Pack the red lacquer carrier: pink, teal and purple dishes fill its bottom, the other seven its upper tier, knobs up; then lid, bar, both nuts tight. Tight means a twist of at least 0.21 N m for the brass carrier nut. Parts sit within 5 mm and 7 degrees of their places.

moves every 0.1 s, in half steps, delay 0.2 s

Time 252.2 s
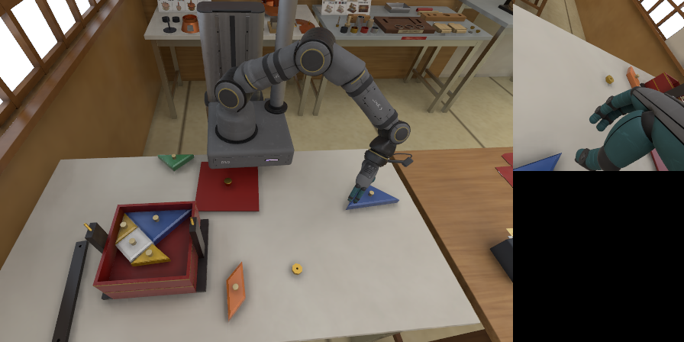C551 R591665366499600500431499427033t512516604i520562606m506562605e542577404

R578530546
R555522534499508498500
R531512519
hold
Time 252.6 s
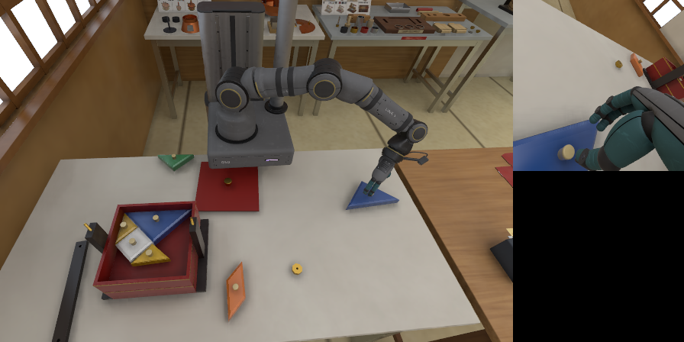C551 R606671375499600499426499433033t512516604i520562606m506562605e551596408

R504500503502500499500
hold
hold
hold
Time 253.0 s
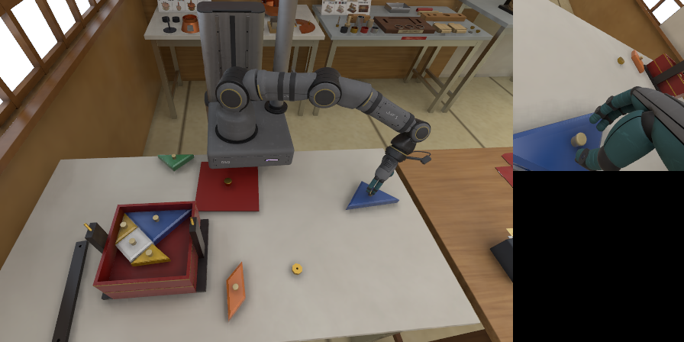C551 R608672377500600500426500433033t512516604i520562606m506562605e552600408

R496518497t500505500i500494500m500495500
R496534497
R495540498t500505500i500494500m500495500
R497532499t500504500i500493500m500495500
R497520499t500504500i500494500m500495500
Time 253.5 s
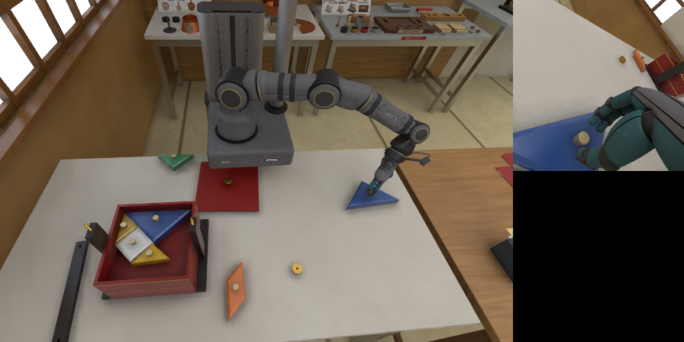C551 R608675377500600500426500433025t512520604i520557606m505558605e552602408

Rt500504500i500493499m500495500
Rt500504500i500498499m500495500
Rt500504500m500495500
Rt500504500i500501500m500494500
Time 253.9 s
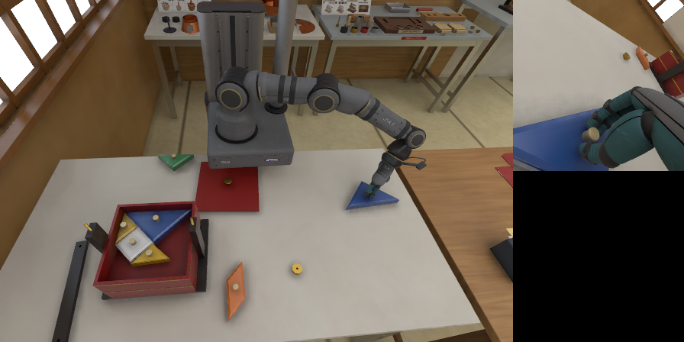C551 R607679377500600500426500433014t513525604i520551606m505552605e553604408

Rt500504500m500500499
Rt500501500m500498499
Rt500505498i500497499m500496498
Rt501509497i499495499m499494498
hold
Rt500507498i499497499
R497498499i500498499
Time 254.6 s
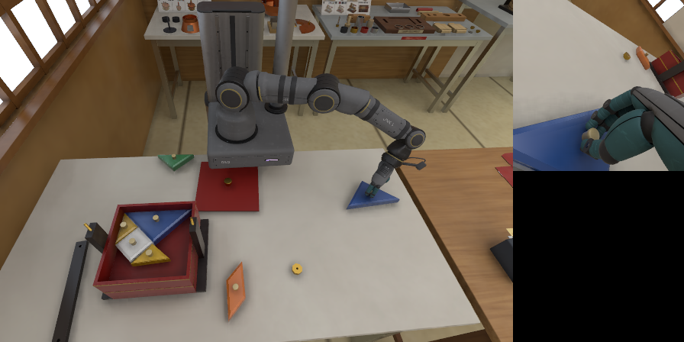C551 R607679377500600500426500433008t513528604i519550605m505548605e553604408

R497496499
R497492499
R497478499
R497458499
R488442491500498500500
R472436479500494500500
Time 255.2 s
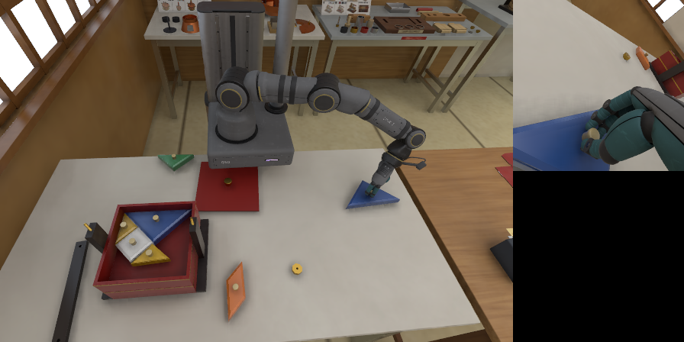C551 R607678377500600500426500433008t513529604i520550605m505548605e552602408

R445436457500486500500t500508498i499497499m500495498
R413436436500478500500t500509497i499496499
R388436420500472500500t500510497m500494498
R371436411500470500500
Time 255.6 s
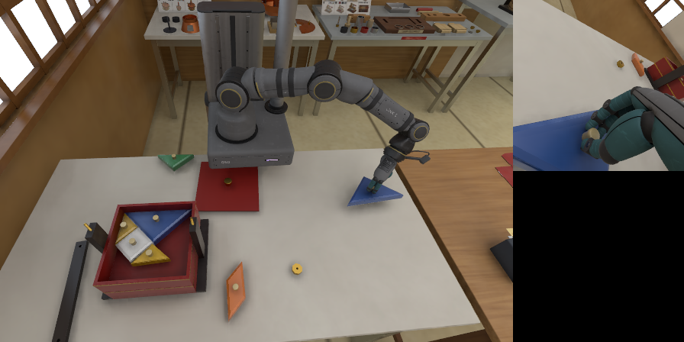C551 R602668373500600500429500430008t513529604i520550605m505548605e547585406

R365436408499468503500t500509497m500494497
R364436406499468503500
R364436406499468503500
R366436405499468503500
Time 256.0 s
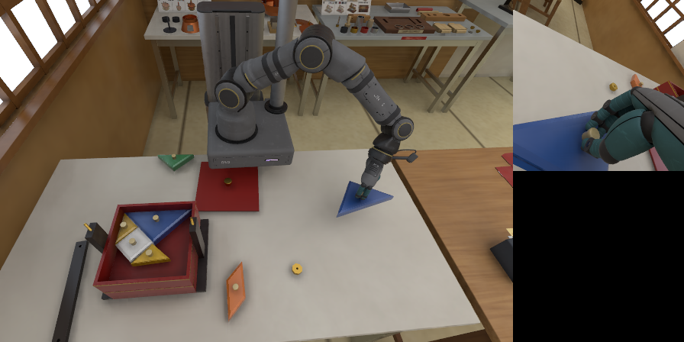C551 R585659360501600500440500420007t513529604i520550605m505548606e536569404

R366436405499468503500
R364438406498468501500
R364438406500468500500
R364438406500468500500
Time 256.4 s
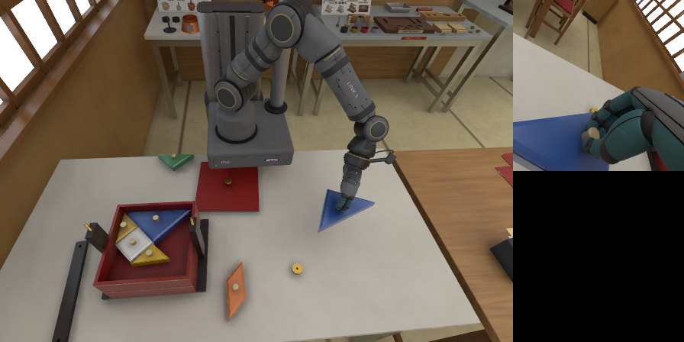C551 R563649344500600499456499410007t513529604i520550605m505548605e519555404

R366436405498468501500
R366434405498468501500
R367432407498468501500
R363432409498468501500
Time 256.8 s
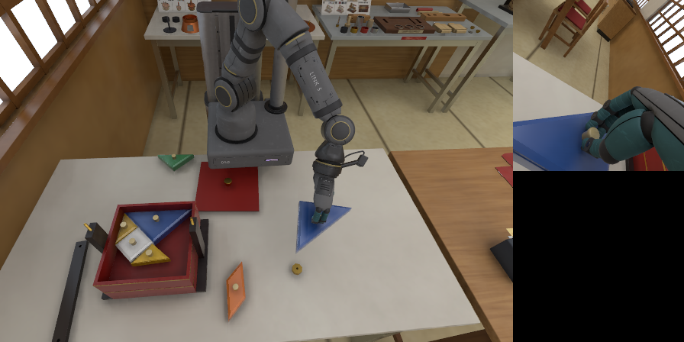C551 R539638327500600499476499403007t513529604i520550605m505548605e501548406

R361436417496466502500
R354444430496464502500
R346454448496460502500i499495498m500496498
R340466469496458502500
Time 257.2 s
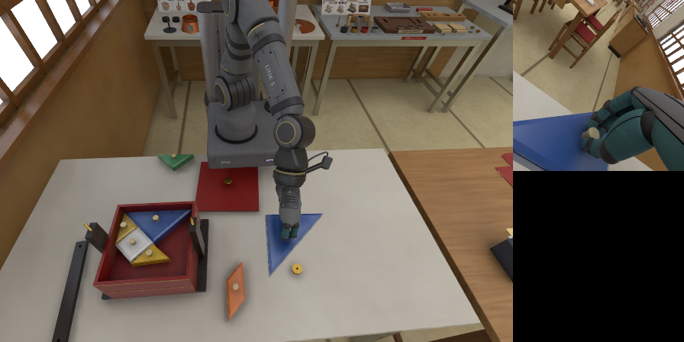C551 R517627312500600499494499400007t513529604i520550605m505548605e494547407

R336472492496456500500
R334474514497456499500
R335474531497456499500
R339474547497458499500
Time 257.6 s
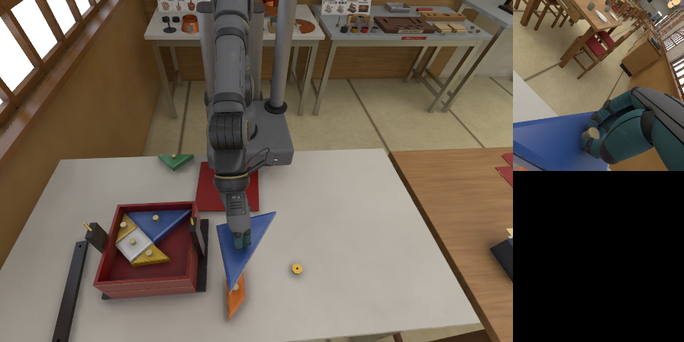C551 R490622308500600499517499401007t512529604i520550605m505548605e488547406

R348484556497462499500e460504494
R365506558497464499500
R389538552498468501500
R425580541500470500500
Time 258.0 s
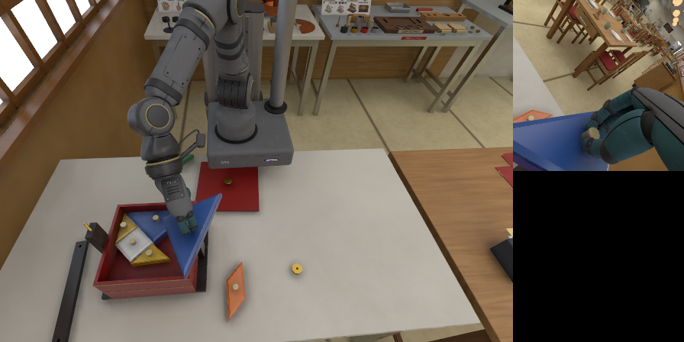C551 R467619314501600498537498407007t512529604i520550605m505548605e484547406

R455610529500474500500
R481618520500480500500
R498606513500484500500
R506580511501488502500
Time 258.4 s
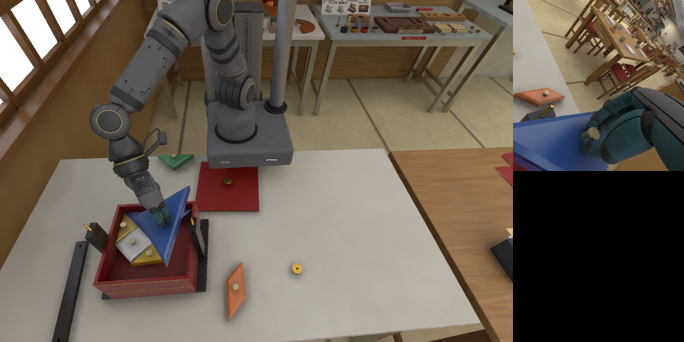C551 R452632322502600497554497416007t512529604i520550605m505548605e475551399

R507554508
R505528504
R503512501500498500500
hold
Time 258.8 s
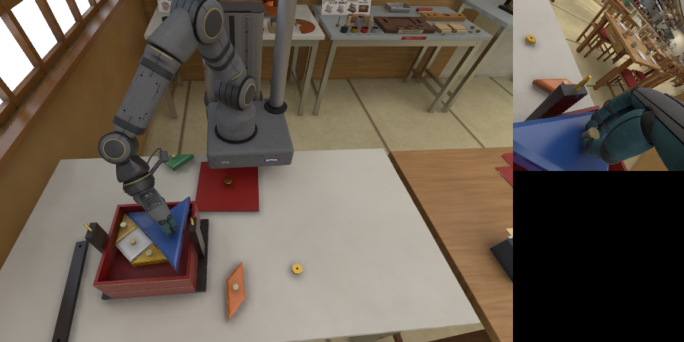C551 R452645324502600497559497419007t512529604i520550605m505548605e472553394

hold
R500498500
hold
R500500500497494499500
R497504499495488498500
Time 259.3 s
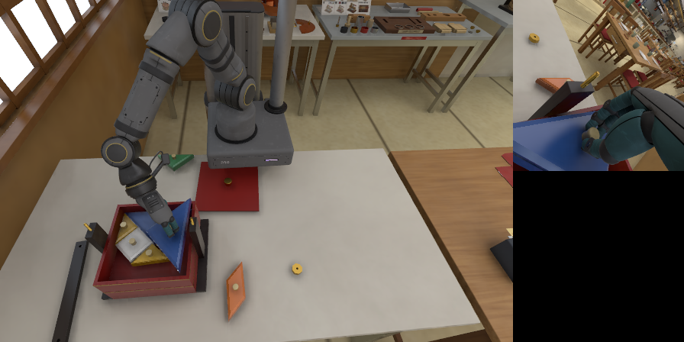C551 R453646324502600497559497420007t512529604i520550605m505548605e472554394

R497512499495488498500
R499522498
R504528500497496499500
R509534500
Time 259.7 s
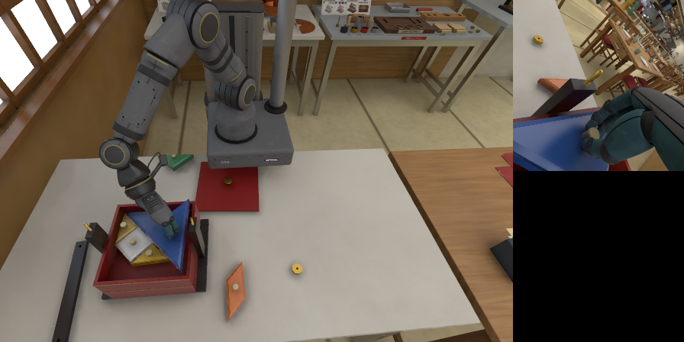C551 R452648324503600495564494423007t512529604i520550605m505548605e470555393

R510534501
R507536501
R504536500
R503540501
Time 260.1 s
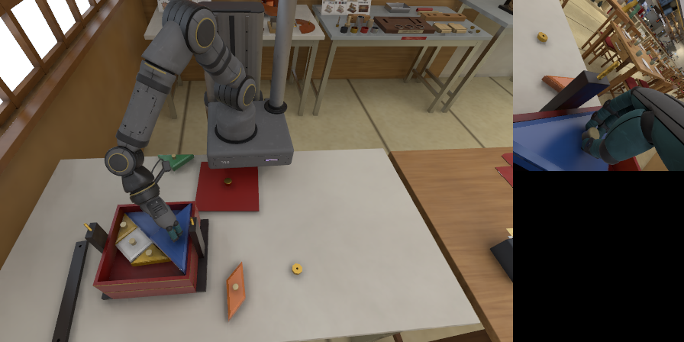C551 R454653324503600494564494424007t512529604i520550605m505548605e469556391

R500536500
R500532500
R500522500
R500512500
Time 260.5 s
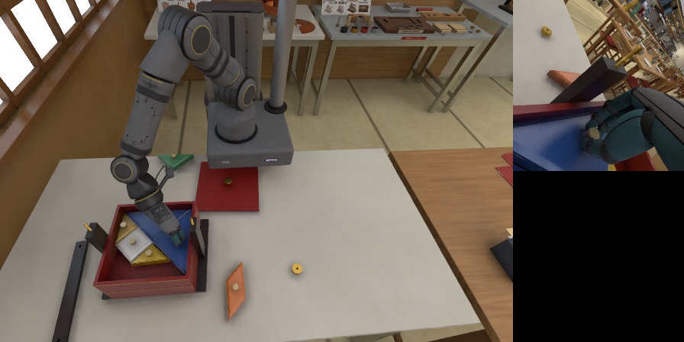C551 R454660324503600494564494424007t512529604i520550605m505548605e466559388

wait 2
Rt500507498m500497499
R500502500500502500500t500503499i500498499m500499499
R500500500500504500500t500499500i500501500m500501500
R500496500i500501500
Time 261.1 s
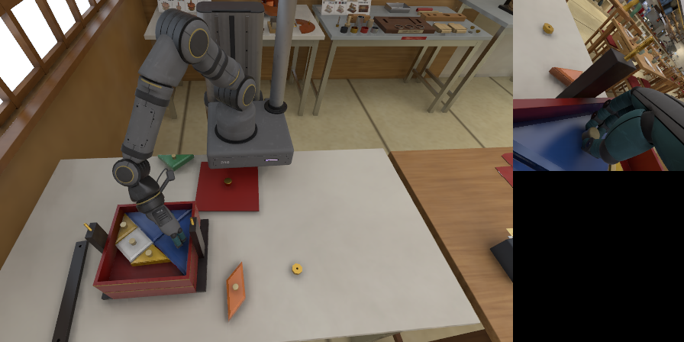C551 R454662324503600494564494424007t512530604i520550605m505548605e465560387

R501478497t500498500i500502500m500501500
R502458492500498500500t500497500i500502500m500502500
R514444467500478500500t500495500i500504500m500505500
R533444443500456500500t500490500i500510500m500512500
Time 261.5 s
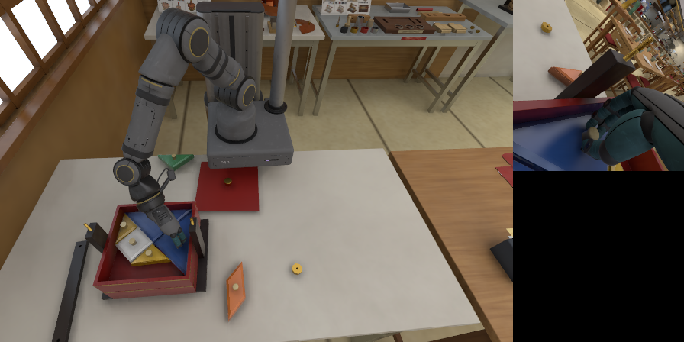C551 R454660324503600494563494423012t512527604i520552605m505550605e467558389

R561450428500432500500i500508500
R590458432500418500500t501494500i500506500
R616466457500410500500
R630476488500408500500
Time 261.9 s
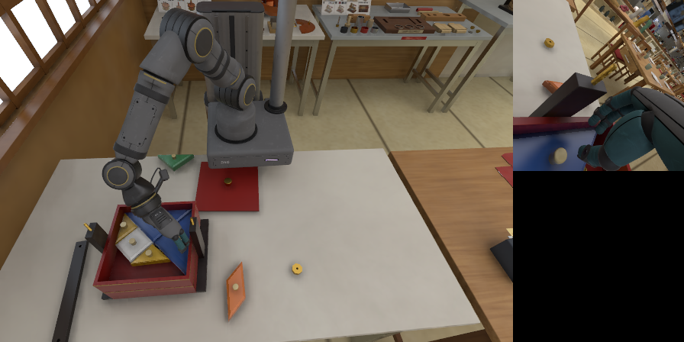C551 R460651315504600495581494441030t512518604i520561605m505561605e468561383

R631488531500408500500
R627498565500412500500
R613504582502422499500
R594506581502434499500
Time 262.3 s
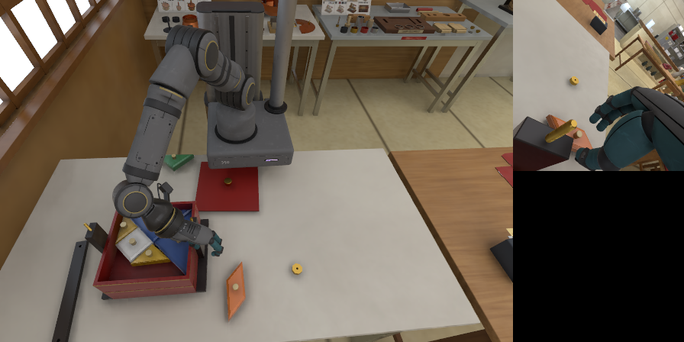C551 R478648313506600497598494483033t513517604i520562605m505562605e471563379

R571508566502450499500
R548506549500464500500
R527504528500478500500
hold
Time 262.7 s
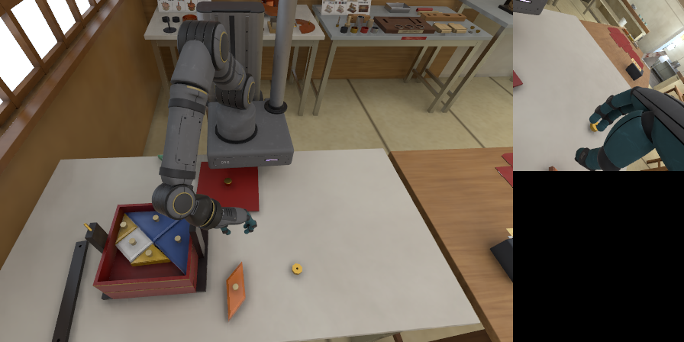C551 R496649326506600500596494526033t513517604i520562605m505562605e477560381

hold
hold
R500500500
hold
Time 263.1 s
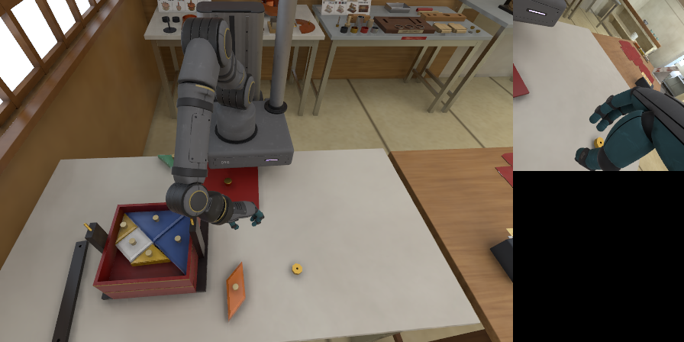C551 R499649329506600500594494532033t513517604i520562605m505562605e478560381

B498499500
B494495500
B488490500
B480485500
B473480500
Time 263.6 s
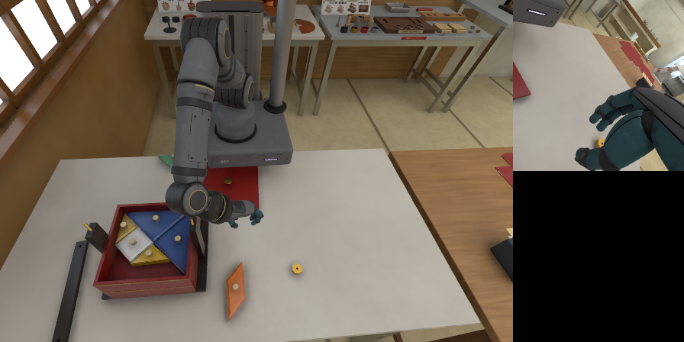C551 R497650331506600501594494532033t513517604i520562605m505562605e476560384

B468475500
B463471500
B458468500
B453464500
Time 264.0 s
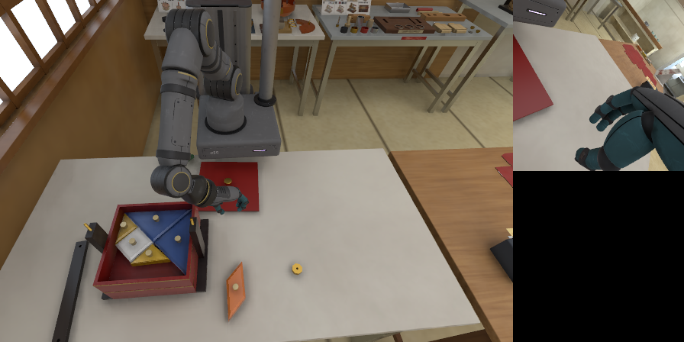C551 R487650342506600500594494532033t513517604i520562605m505562605e468560392

B449461500
B447459500
B445458500
B444457499
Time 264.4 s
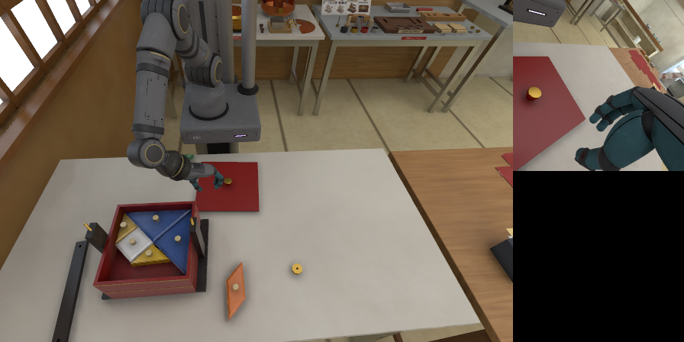C551 R466649364506600500594494532033t513517604i520562605m505562605e446560416

B444457499
B445458500
B447459500
B449461500
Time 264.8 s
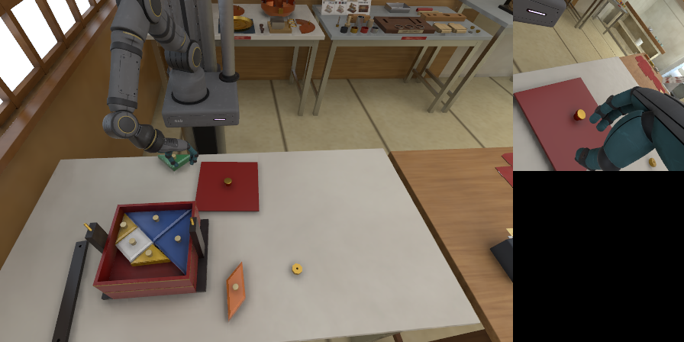C551 R445649386506600500595494532033t513517604i520562605m505562605e425560438

B452463500
B456466500
B461470500
B466474500
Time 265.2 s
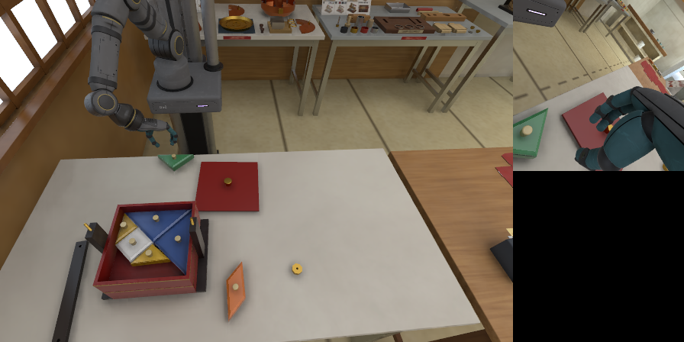C551 R429649403506600500595494532033t513517604i520562605m505562605e411560453

B471478500
B478483500
B485488500
B492494500
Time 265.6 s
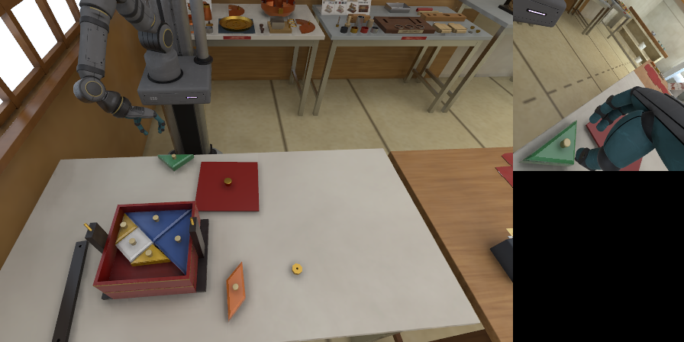C551 R417649416506600500595494532033t513517604i520562605m505562605e398560467

hold
hold
hold
hold
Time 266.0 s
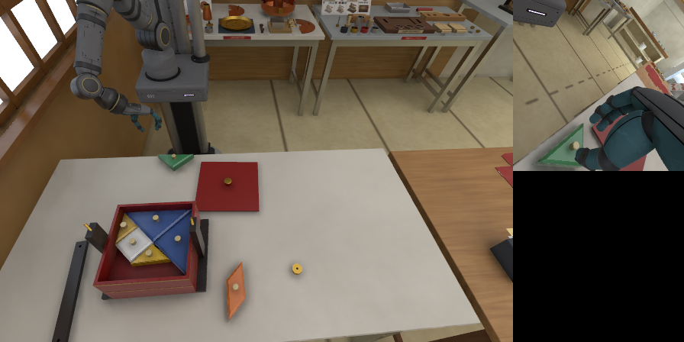C551 R414649419506600500595494532033t513517604i520562605m505562605e394560471

hold
hold
R511516496500492500500
R526538493499480503500
R545566487498466505500
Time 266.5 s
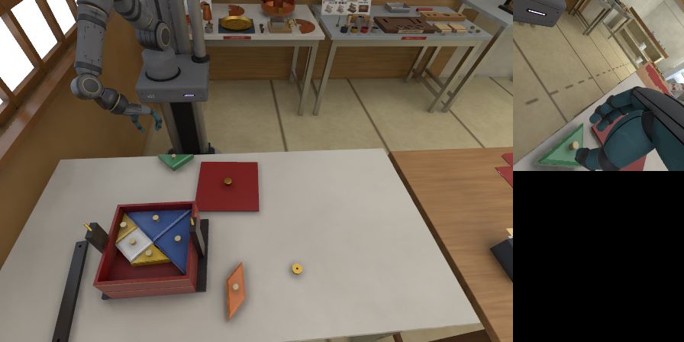C551 R415650419506600500594494533033t513517604i520562605m505562605e394560471

R561584482498456508500
R564590483498454508500
R559584483498456508500
R546568488498466505500
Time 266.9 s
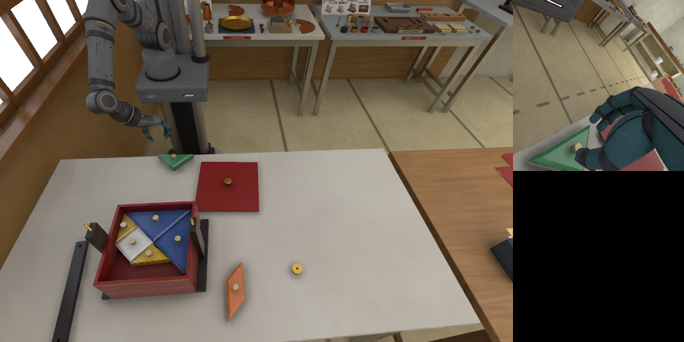C551 R423662416502600501585498552033t513517604i520562605m505562605e397569461

R532548492497476504500
R518528495498486501500
hold
hold
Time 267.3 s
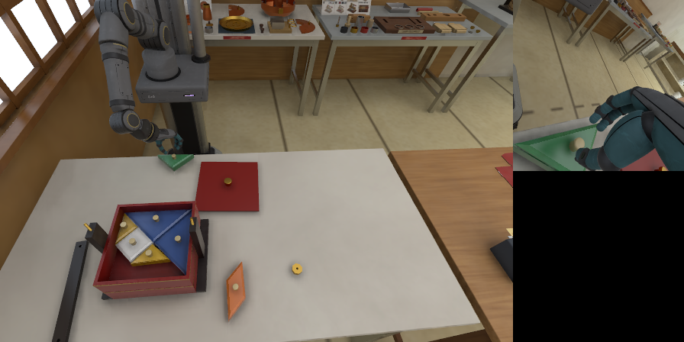C551 R430672414500600500575500566033t513517604i520562605m505562605e401576455

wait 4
R498498501
hold
hold
R498500501
hold
hold
R497518499t500505500i500496500m500495500
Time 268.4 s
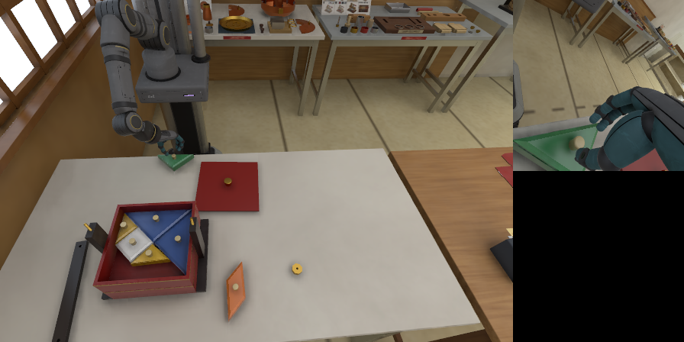C551 R430672414500600500575500567033t513517604i520562605m505562605e402577455

R497536499
R499542498i500496500m500495499
R499534498t500503500i500496500m500494499
R500520500t500503500i500496500m500495500
Rt500503500i500496500m500496500
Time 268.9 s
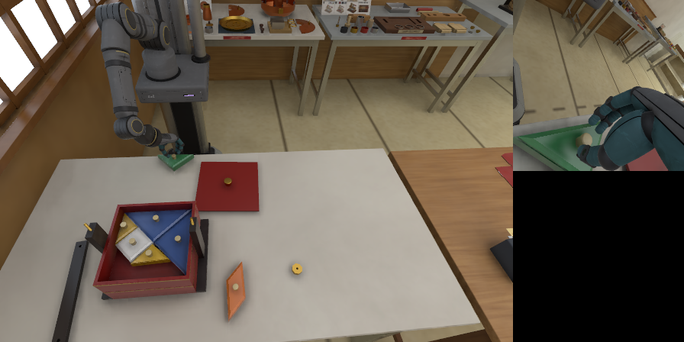C551 R430677414500600500575500567023t513521604i520558605m505557605e401580453

Rt500503500i500496500m500496500
Rt500503500i500496500m500495500
Rt500503500i500496500
Rt500504500i500496500m500495500
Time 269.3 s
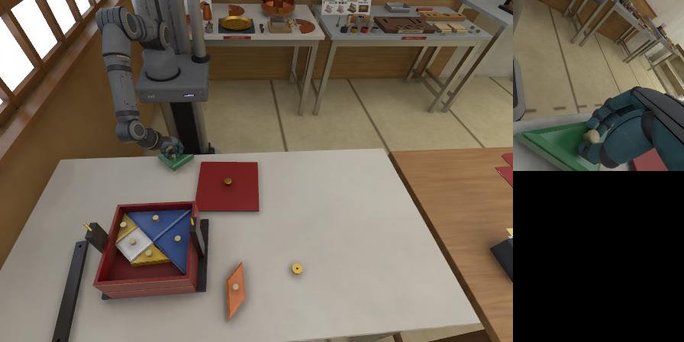C551 R430679414500600500575500567015t513525604i520553605m505551605e401581452

Rt499499500i500495500m500501500
Ri500495500m500501500
Ri500495500
Rt500502500i500499500m500499500
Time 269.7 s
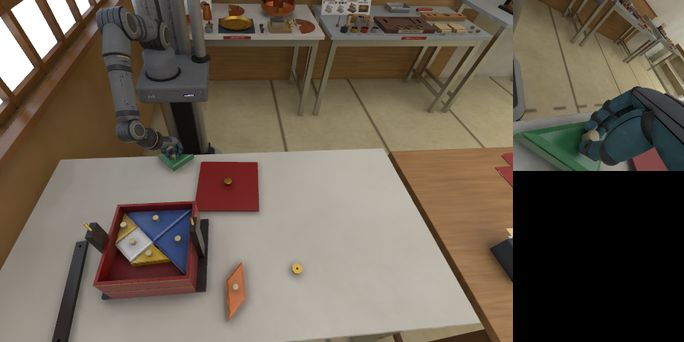C551 R430679414500600500575500567011t513525605i520548605m505549606e401581452

Rt501506499i499498499m500497499
Ri499499499
Rt500505499i499498499m500497499
hold
Rt500505499i499497499m500497499
Rt500506499
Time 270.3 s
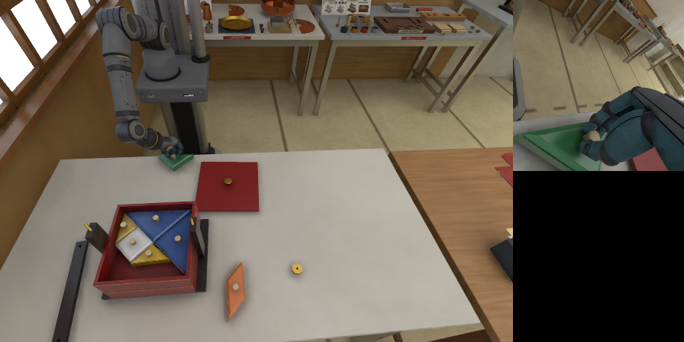C551 R430679414500600500575500567008t513527605i520546605m506548605e401581452

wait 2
R499494498t500506498i500497499m499496498
R499488498
R498468501
R497448499
R492428490500508500500
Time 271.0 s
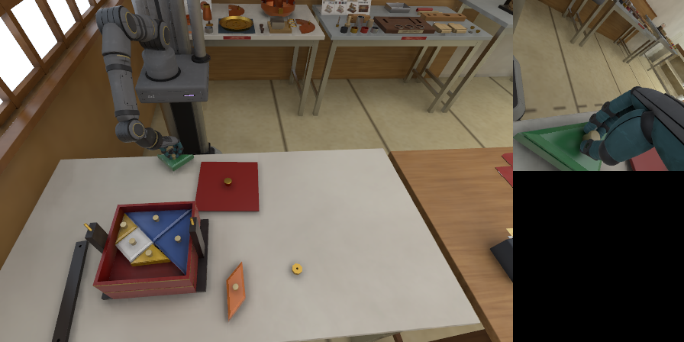C551 R430677414500600500575500567008t513527604i520546605m505548605e401580453

R486412474500516500500t500506498
R474394453500530500500t500507498
R464380435500540500500t500508498i499497499m500496498
R461382428500544500500
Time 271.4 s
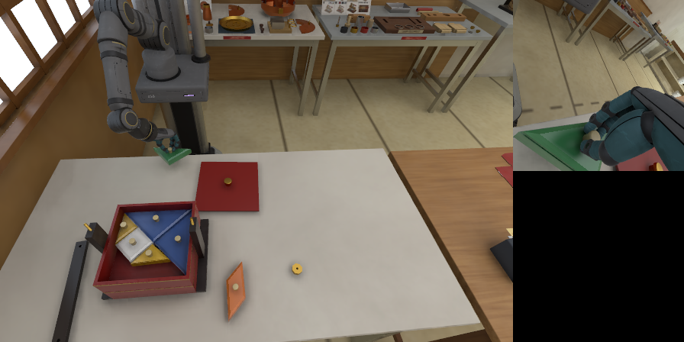C551 R428666412500600500578500562007t513527604i520546605m505548605e401575456

R463392433500542500500t500507498
R470416446502534499500
R479440461502524499500
R486466478500514500500
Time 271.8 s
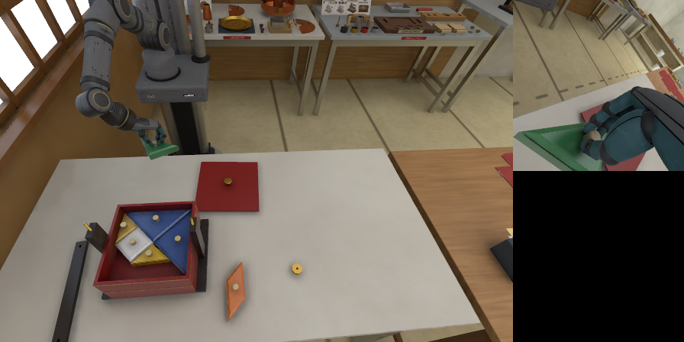C551 R422646400500600500592500540007t513528604i520546605m505548605e398571459

R492484490
hold
hold
hold
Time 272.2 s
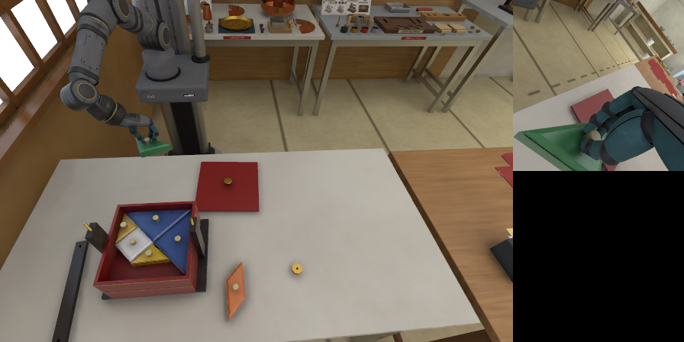C551 R420642397500600500594500535007t513528604i520546605m505548605e397571459

hold
B506500500
B517501500
B529502500
B539503500
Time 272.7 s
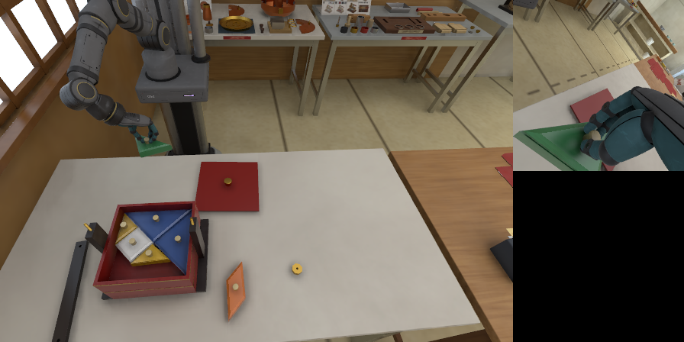C551 R420642396500600500594501535007t513528604i520546605m505548605e397571458

B548504500
B556505500
B561505500
B564505500
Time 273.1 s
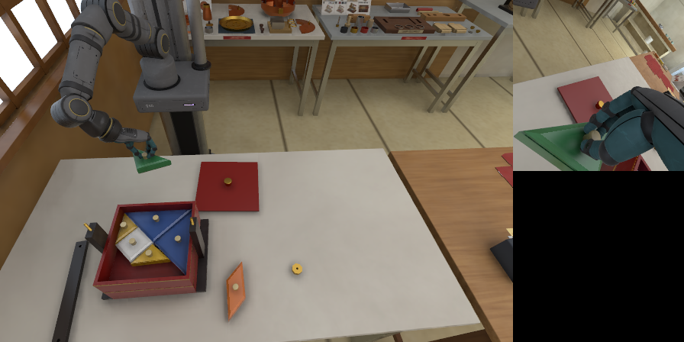C551 R424642378500600500594500535007t513528604i520546605m505548605e400571443

B566505500
B564505500
B560505501
B554504501
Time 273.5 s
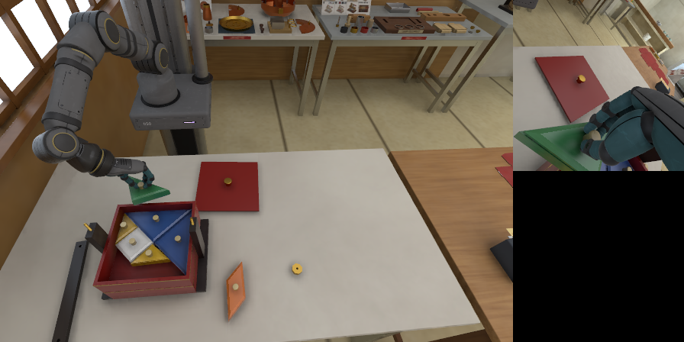C551 R429642350499600500594500535007t513528604i520546605m505548605e405571416

B546503500
Rt499507498m500495498 B537503500
B526502500
B514501500
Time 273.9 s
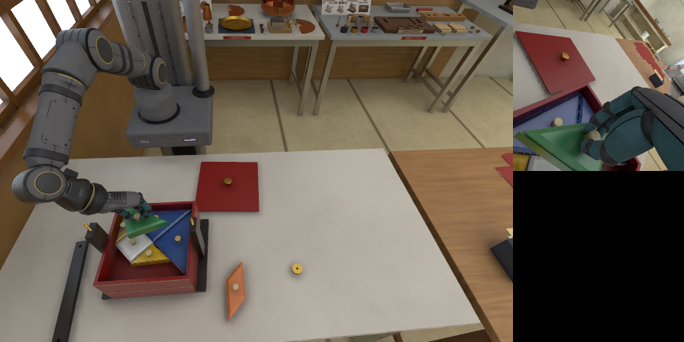C551 R433642326499600500594500535007t512528604i520546605m505548605e410571389

R497496504499500498500
hold
hold
hold
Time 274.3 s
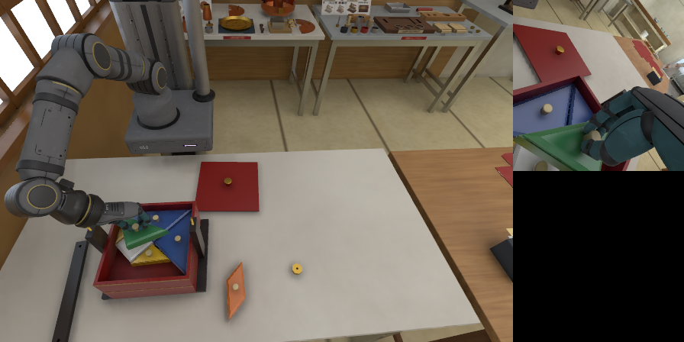C551 R433642323500600500594500535007t512528604i520546605m505549605e410571385

R486504478500514500500
R471508456501530497500
R456514433500546496500
R450518420502554495500
